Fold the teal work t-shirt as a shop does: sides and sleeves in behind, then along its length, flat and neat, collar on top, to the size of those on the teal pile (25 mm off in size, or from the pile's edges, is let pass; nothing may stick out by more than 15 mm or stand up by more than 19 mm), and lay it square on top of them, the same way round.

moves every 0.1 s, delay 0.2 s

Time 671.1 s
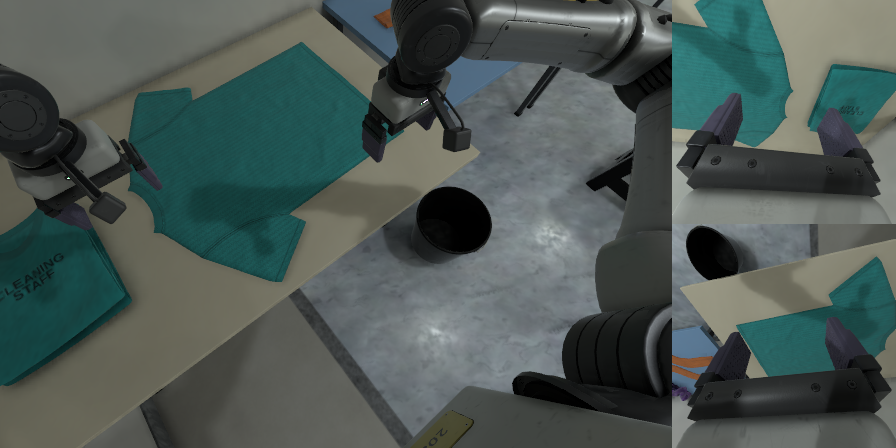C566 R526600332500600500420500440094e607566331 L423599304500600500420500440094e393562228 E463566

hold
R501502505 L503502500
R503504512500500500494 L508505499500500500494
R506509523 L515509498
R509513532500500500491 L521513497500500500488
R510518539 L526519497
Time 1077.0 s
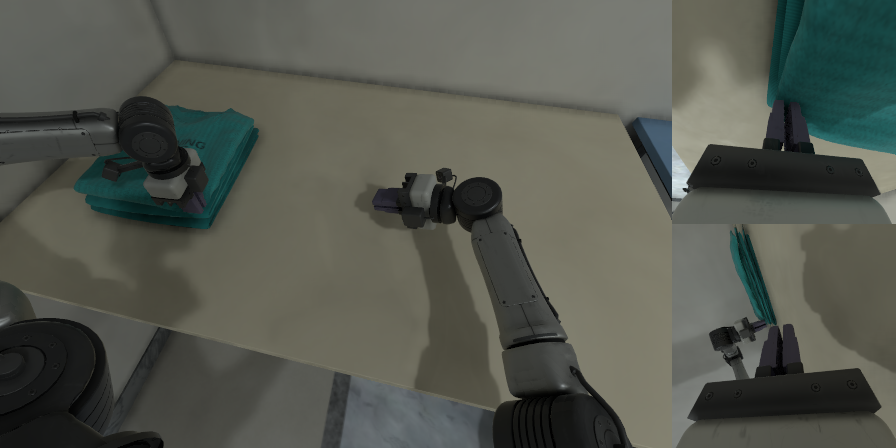C554 R521617348416538540534593484004e559598248 L432619345500600500514500599006e362556307 E549554

L503509499
L503510498
L503511498
hold
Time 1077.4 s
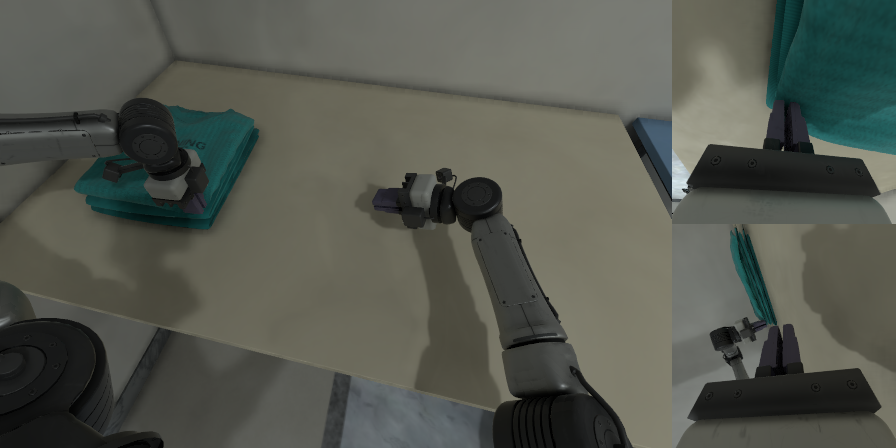C554 R521617348416537540534593484004e559598248 L432619345500600501514499599005e362556306 E549554

hold
L503511498
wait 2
L503501498
L503491499
L503486503
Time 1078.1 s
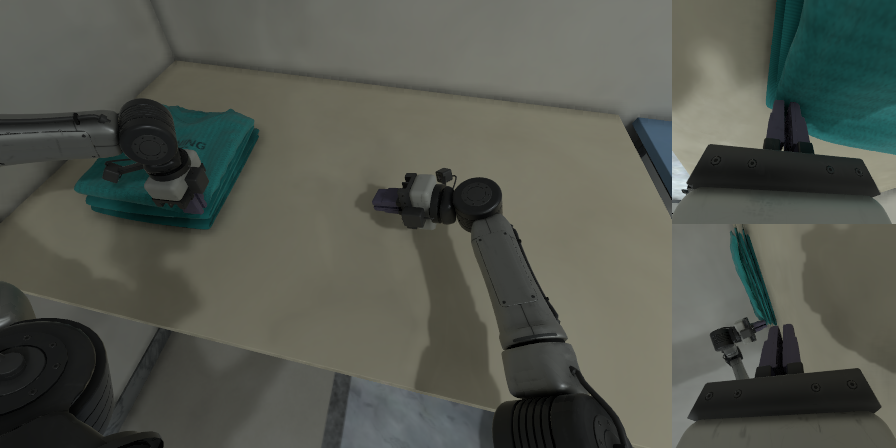C554 R521617348416537540534593484004e559598248 L432619345500600501514499599005e362555306 E549554

L502484508499500500504
L502488514499501500500
L503494518498501500500
L503505515
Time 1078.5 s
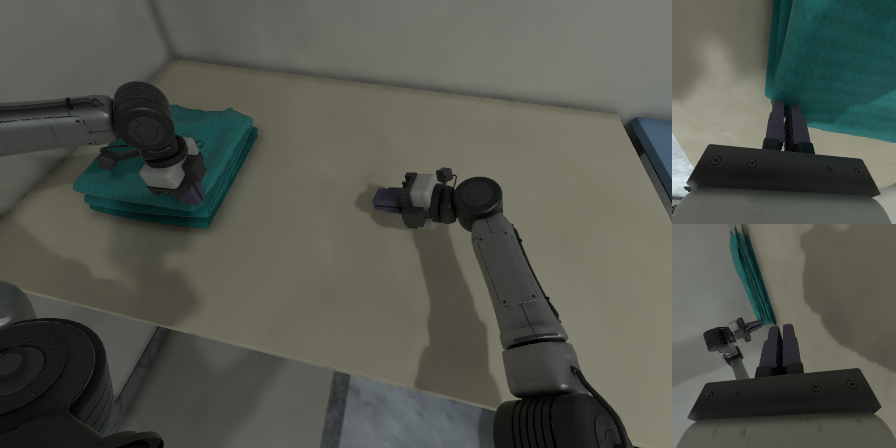C554 R521616348416538540534593484004e559598248 L432613347500600500515500599006e362555307 E549554

L502515510
L500521504
L500522501
L500514500
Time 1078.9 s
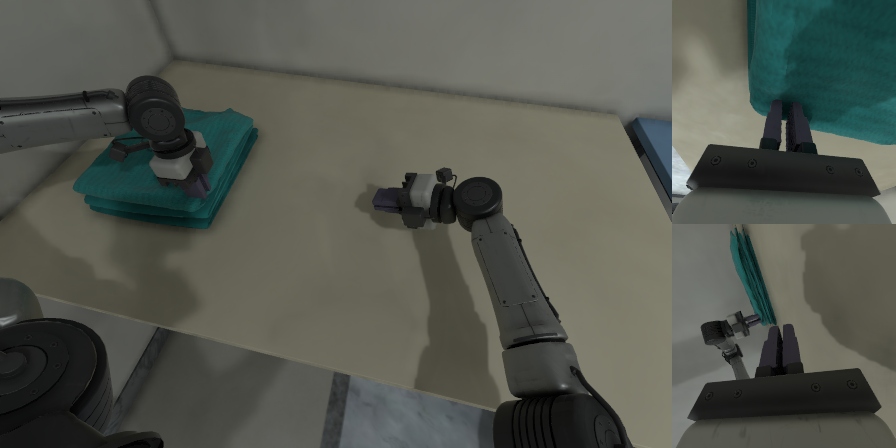C554 R521616348416538540534593484004e559598248 L433616352500600498515502599010e364557311 E549554

L500510500
hold
hold
hold
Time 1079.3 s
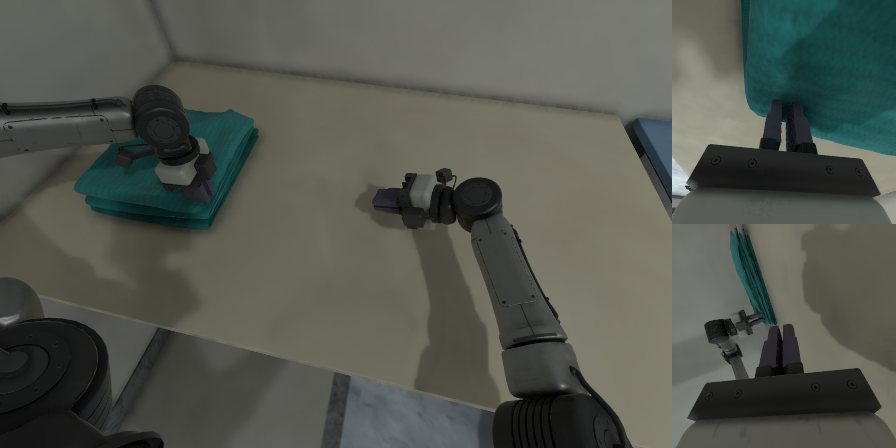C554 R521617348416538540534593484004e559598248 L433619353500600498515502599010e365557312 E549554

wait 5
L500511500
hold
hold
hold
L499505500
L498498500501500500500
L496489501502500500500
L493479502502500499515
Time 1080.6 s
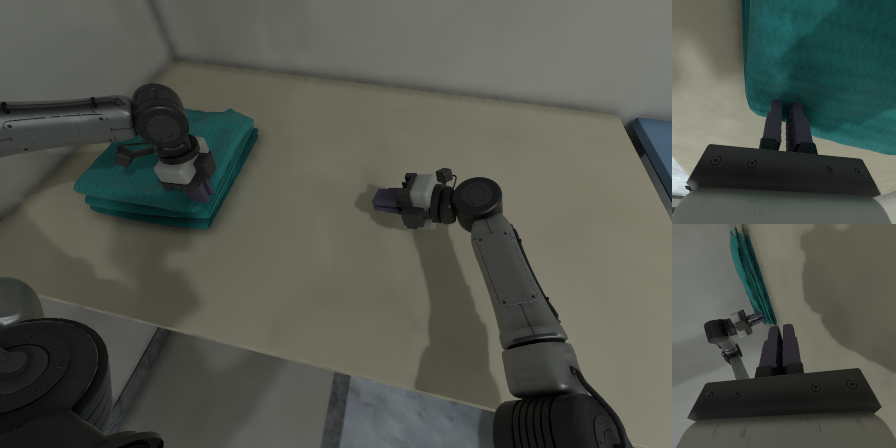C554 R521617348416538540534593484004e559598248 L433618353500600498515502599010e365557312 E549554

L487472503
L481470503501500500529
L475471503e489494480
L471473503500500500540e489496479
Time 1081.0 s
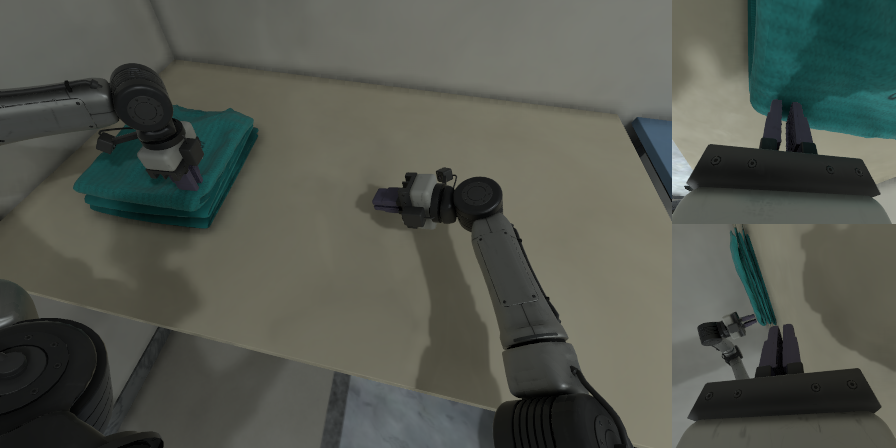C554 R521616348416538540534593484004e559598248 L429609354501600500515500599010e363555308 E549554

L467475503500500500540
L465477503500500500540
L464480504500500500540
L465482504500500500540
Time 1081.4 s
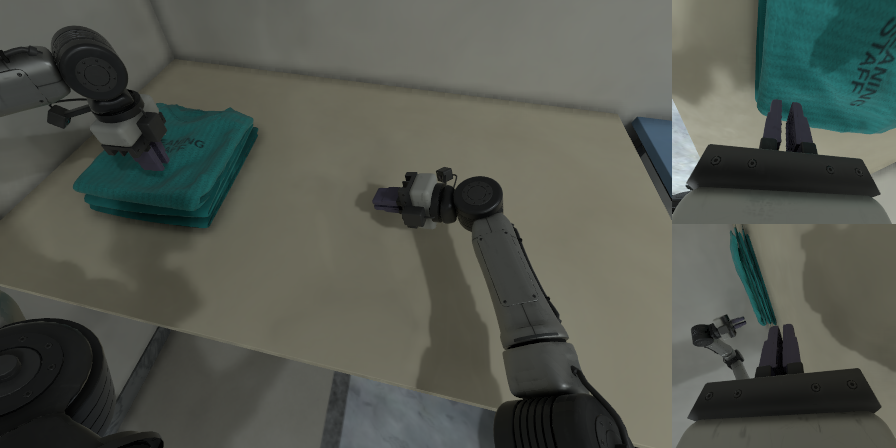C554 R521616348416538540534593484004e559598248 L417598355500600501515499599013e358552300 E549554

L465484503500500500540
L465486503500500500540
L467488503500500501540
L471491502500500501536
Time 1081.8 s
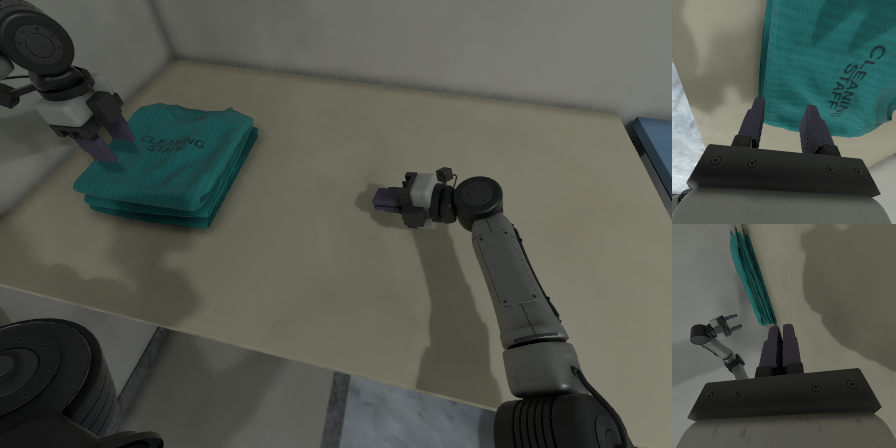C554 R521616348416538540534593484004e559598248 L402590356501600500515499599049e355550291 E549554

L477494501
L484496501
L492498501
hold
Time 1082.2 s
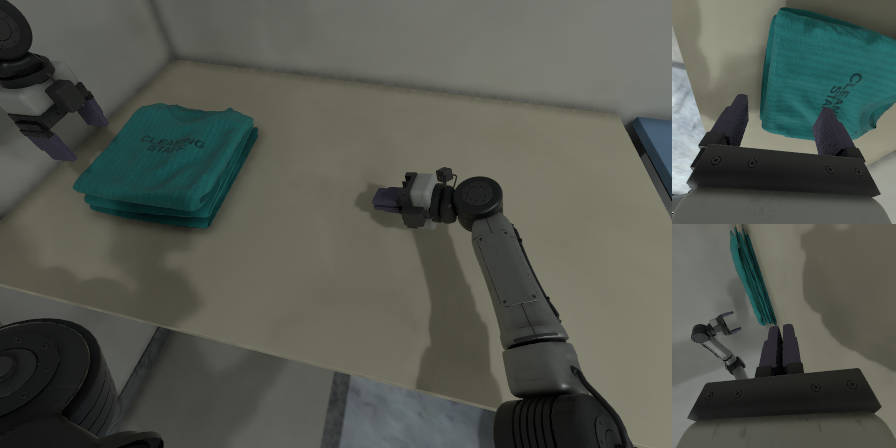C554 R521616348416538540534593484004e559598248 L391587357500600500515500599085e353549285 E549554

R500500500
L500500500
L500500501500500500496
L500500506
L501501514500500500488
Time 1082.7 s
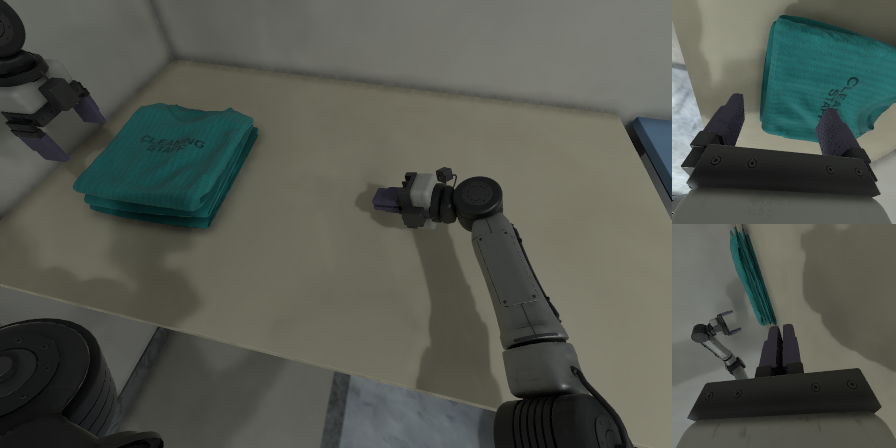C554 R521616348416538540534593484004e559598248 L390587357500600500515500599090e353548285 E549554

L502502523
L503503530500500500480
L503505536
L503506539500500500486
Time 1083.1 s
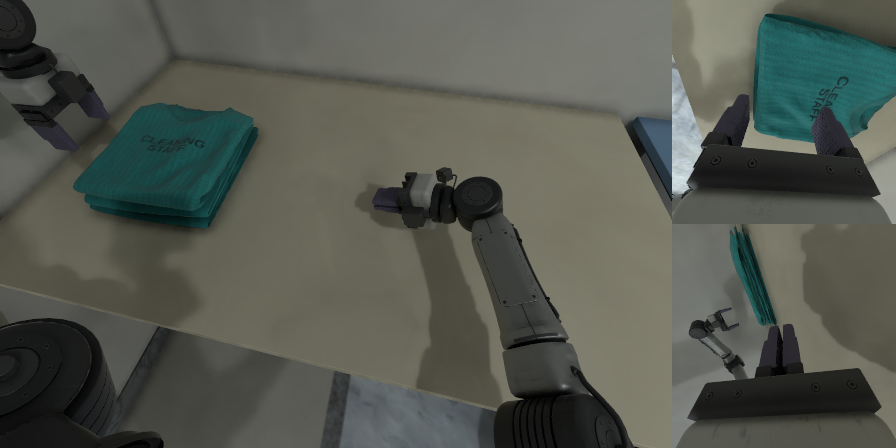C554 R521616348416538540534593484004e559598248 L390587364500600500515500599074e354549289 E549554

L503509540
L504511540500500500486
L504512539
L503513538501500501486
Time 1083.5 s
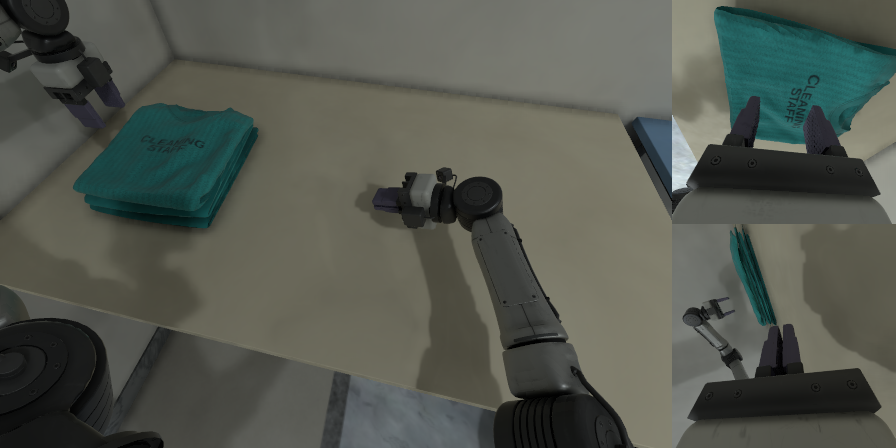C554 R521616348416538540534593484004e559598248 L391590380501600500515500599051e360552303 E549554

L502514537
L502515536500499500487
L503517535
L503519534501500500490
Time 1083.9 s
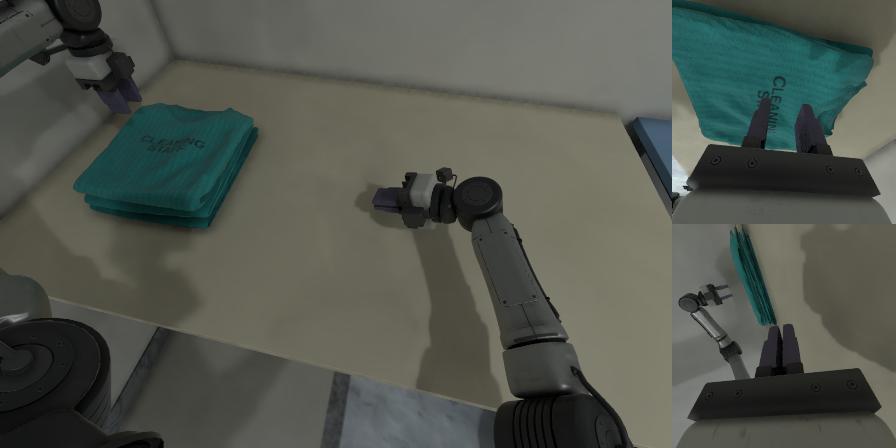C554 R521616348416538540534593484004e559598248 L393595396500600500515500599028e368557316 E549554

L502520530
L501520525501500501496
L501516519
L501512513
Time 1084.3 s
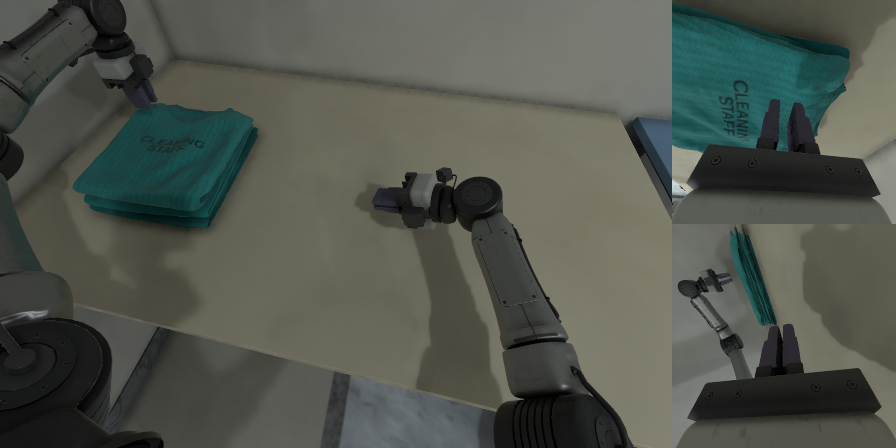C554 R521616348416538540534593484004e559598248 L394603409501600500515500599011e378566328 E549554

L500506507
hold
hold
hold
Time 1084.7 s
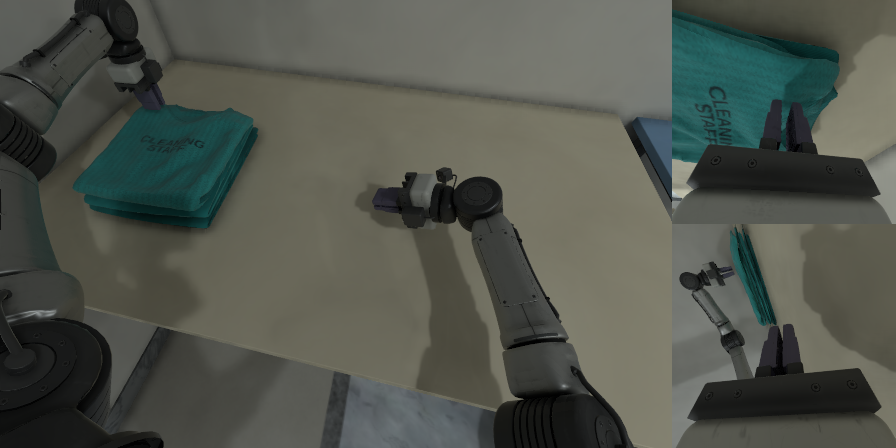C554 R521616348416538540534593484004e559598248 L394608414500600500514500599010e384570333 E549554

L501506501
L501513502
L500517502
L500517501
L500517500
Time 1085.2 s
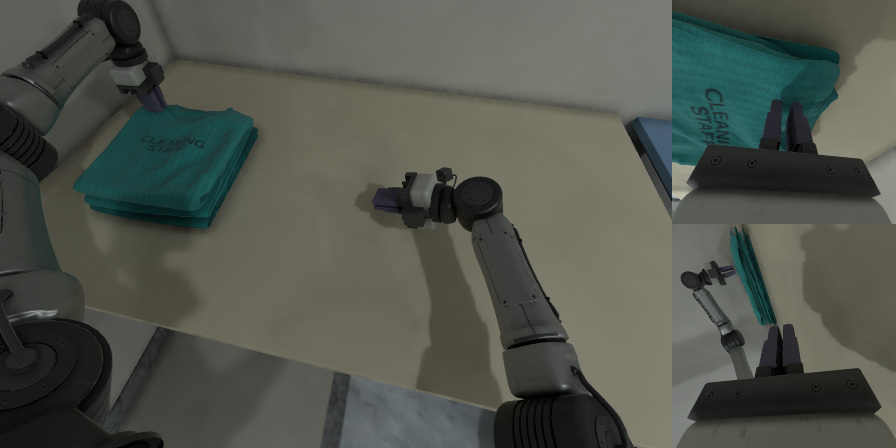C554 R521616348416538540534593484004e559598248 L394610414500600500514500599010e384570333 E549554

L500516500500501500500
L500510500
hold
hold
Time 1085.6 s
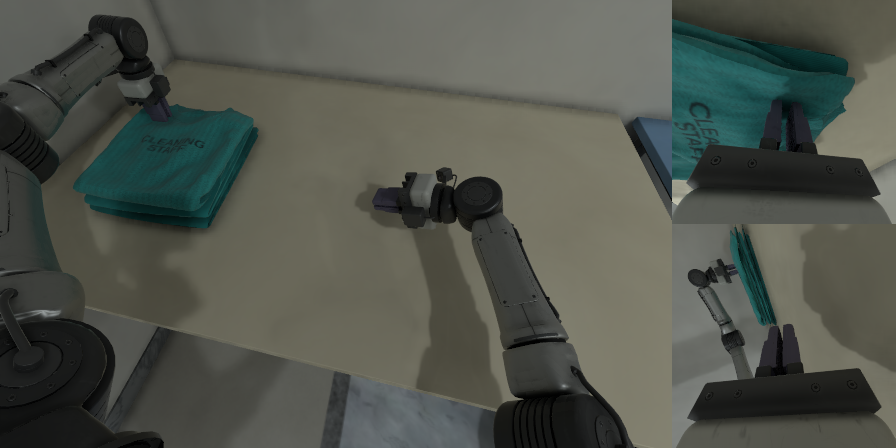C554 R521616348416538540534593484004e559598248 L394617414500600500515500599010e384571333 E549554

hold
L500505499
L500507499
L500509499
L501510499
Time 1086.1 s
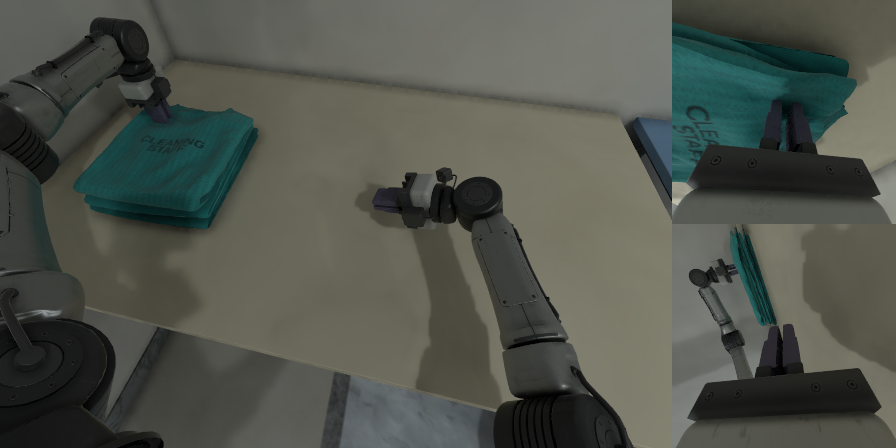C554 R521616348416538540534593484004e559598248 L394617414500600500515500599010e384571333 E549554

L501511499
L501512499
L501512498
L501513498
L501513498500500500500
hold
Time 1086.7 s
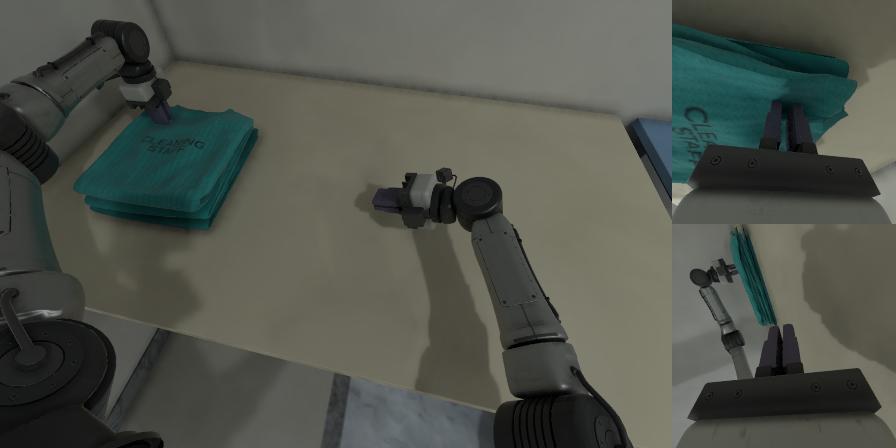C554 R521616348416537540534593484004e559598248 L394618414500600500515500599010e384571332 E549554

hold
L501506498
L501499498500501500506
L501488496500500500500
L501476494500500500531
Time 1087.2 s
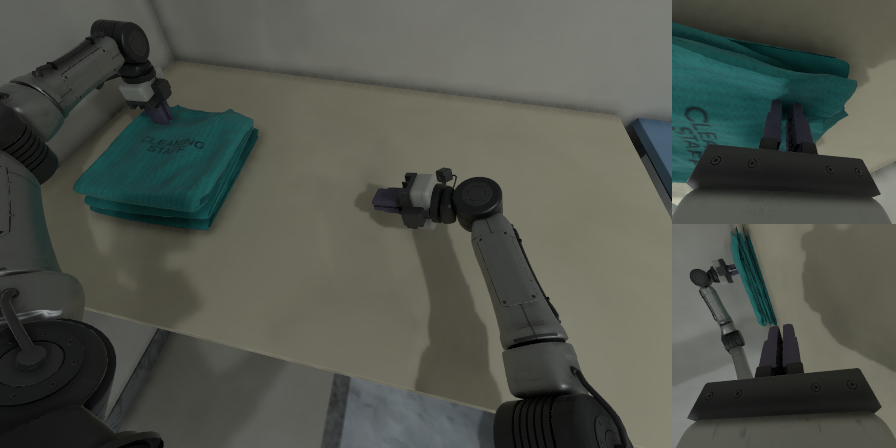C554 R521616348416537540534593484004e559598247 L394617414500600500515500599010e384571332 E549554

L501465488
L503461482500500500540
L503462475500500500534
L503466470500500500532
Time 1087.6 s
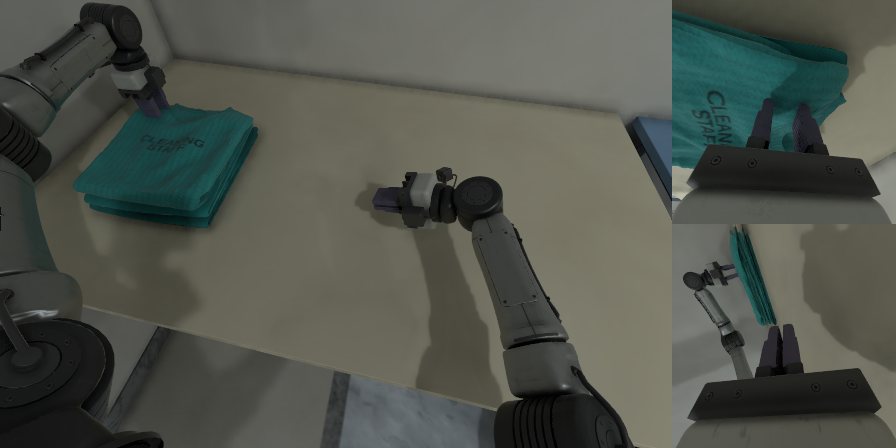C554 R521616348416538540534593484004e559598248 L395609412500600500515500599031e382569331 E549554

L503470467
L502474467499500500518
L502476467
L501477466500500499504
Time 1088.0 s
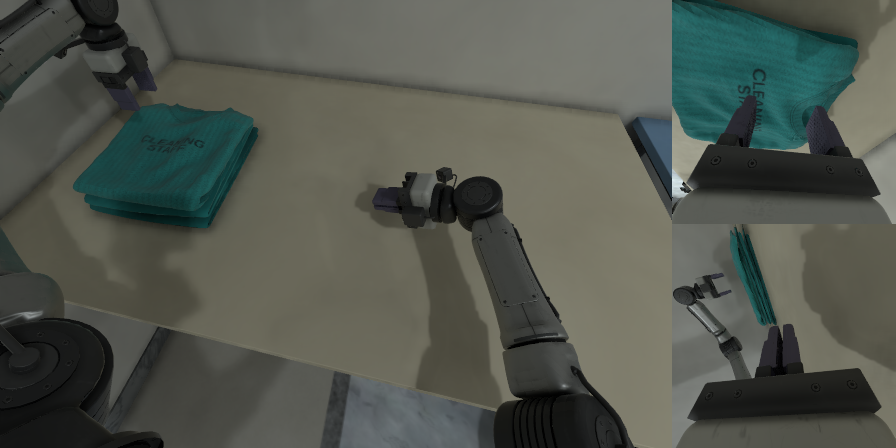C554 R521616348416538540534593484004e559598248 L396594400499600500515500599067e373560322 E549554

L501478464500500499500
L500479463499500499503e483490473
L500480461e484488471
L500481460500500500504e485479466
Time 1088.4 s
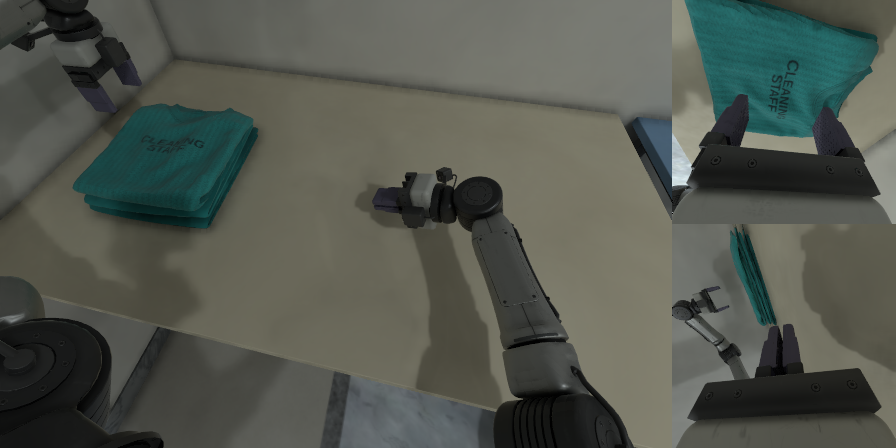C554 R521616348416538540534593484004e559598248 L396585386500600500515500599080e365553312 E549554

L500483458e486478464
L499484456500500500503
L499487454
L498488454499500499503
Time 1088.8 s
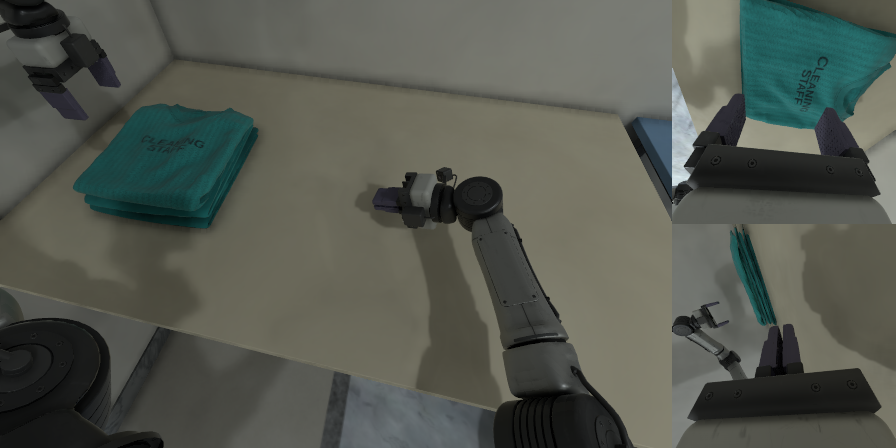C554 R521616348416538540534593484004e559598248 L396577369499600501515500599087e359546298 E549554

L498492457
L498494461
L499497469
L499498478
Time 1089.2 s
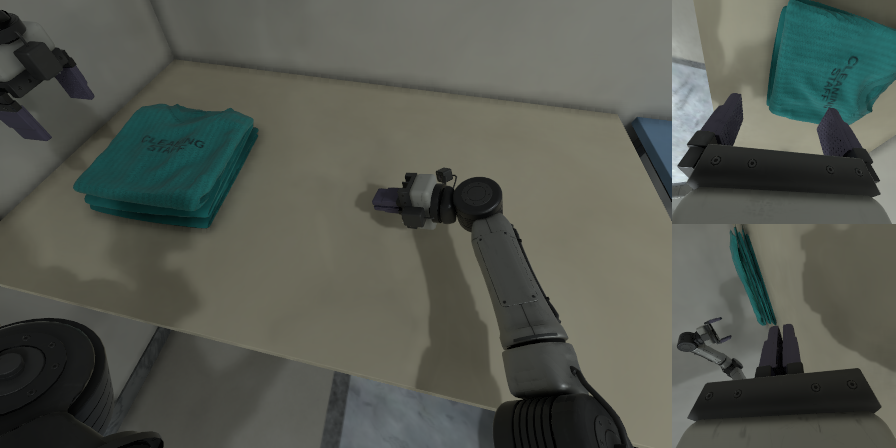C554 R521616348416538540534593484004e559598248 L396572351500600500515500599093e354543283 E549554

L499499489
hold
hold
hold
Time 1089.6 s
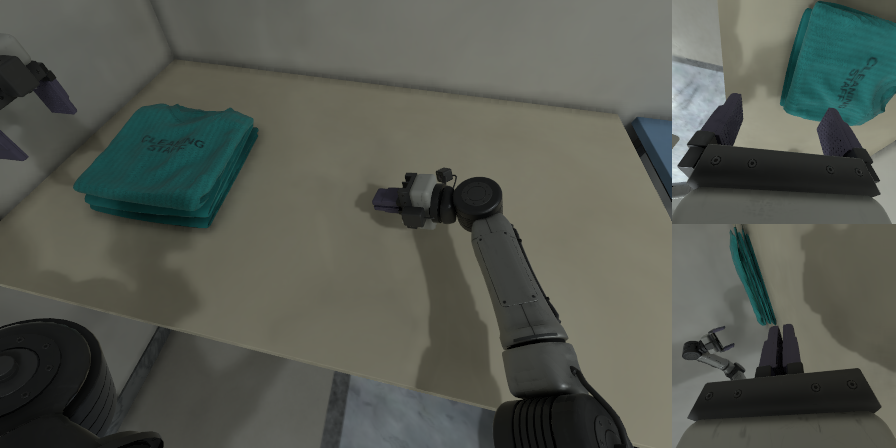C554 R521616348416538540534593484004e559598248 L395571341500600500515500599093e352543275 E549554

R502496499499501499508
R504490497499503498526e514494495
R507483496498506496500e523490490
R509479493497507495540e527486488
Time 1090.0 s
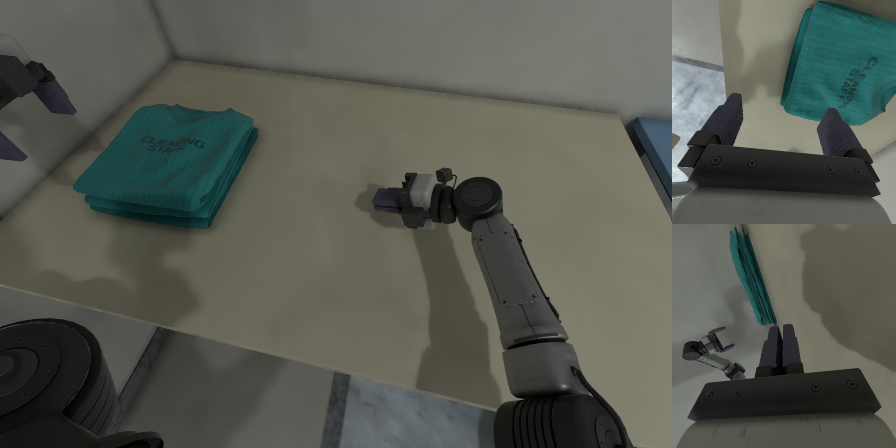C554 R521616348417538540534592483004e559598248 L395571341500600500515500599093e352543274 E549554

R510474491496509495540
R511471489496510494540 L500500500
R511471487495511493539
R511471485494511493540
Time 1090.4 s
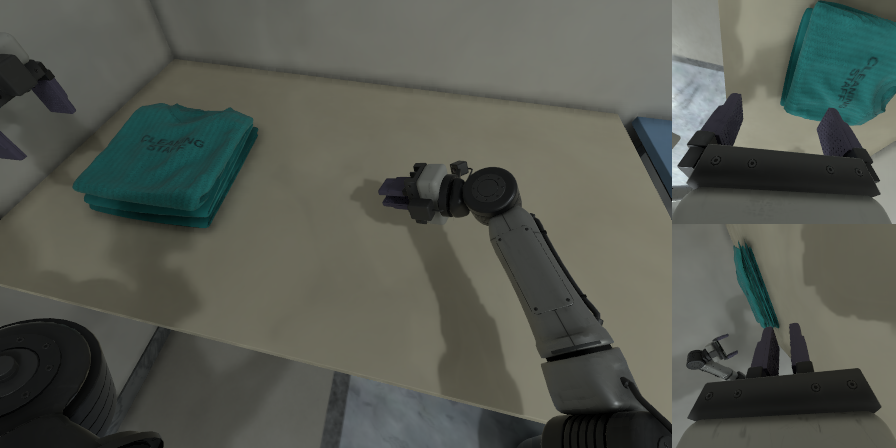C554 R525607345424545547538589476021e570592243 L395571341500600500515500599093e352543275 E549554

R511472484493511493500e523460485
R511473483493510494534e520458485
R511473481494510494500
R510474479494510493524
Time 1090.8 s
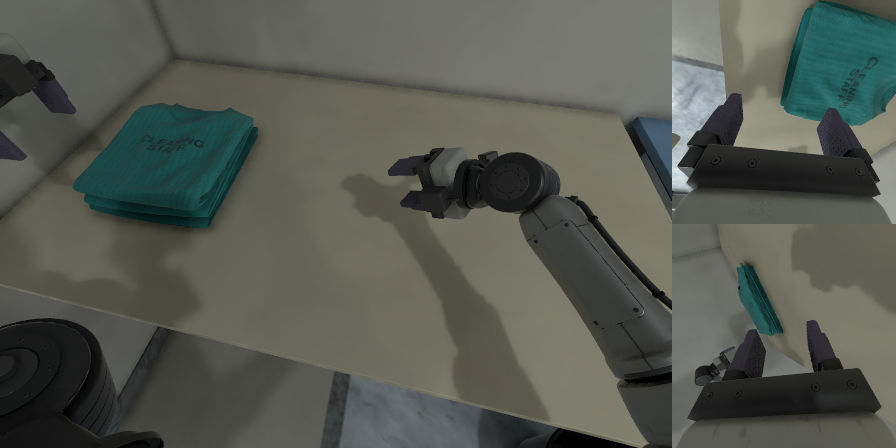C554 R529595339437556554542583462057e581579237 L395571341500600500515500599093e352543275 E549554

R509476480494510494500
R508481482494508495510
R506486486496506496500
R504490490497504497500
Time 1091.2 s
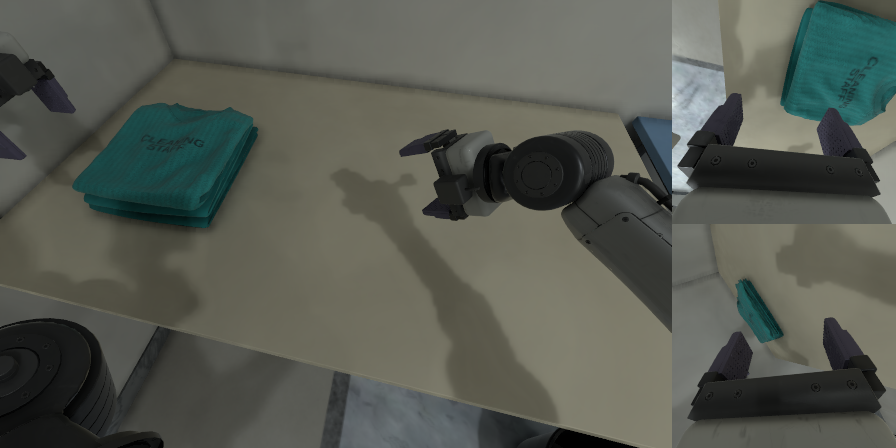C554 R533584331451566557543575449090e587562230 L395570341500600500515500599093e352543275 E549554

R502495495
hold
R500500500500500500500
hold
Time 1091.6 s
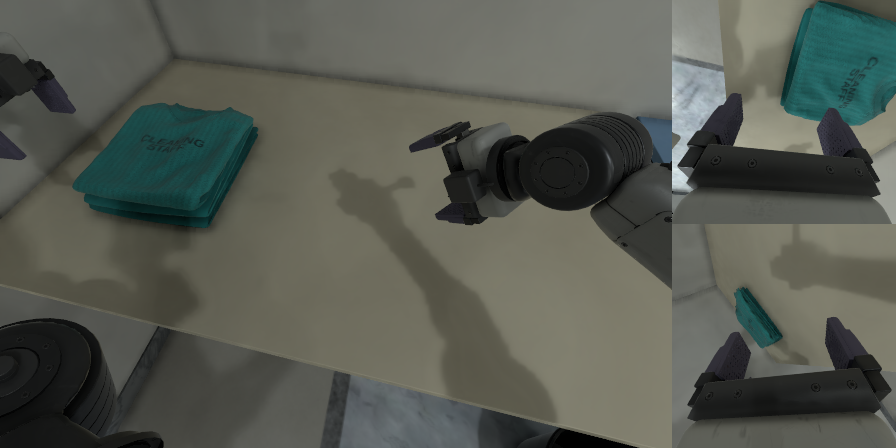C554 R535580327457571557542571443094e589555226 L395570341500600500515500599093e352543275 E549554

hold
hold
hold
hold
